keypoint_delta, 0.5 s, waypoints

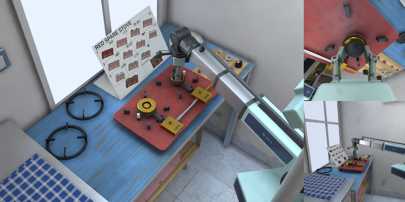R 123 1133 1160, 0 100 0, 4 0 100, 52. Base. Camera 1241, 0 75 66, 100 0 0

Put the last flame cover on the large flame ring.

R500496502500500488500500512 B500500500
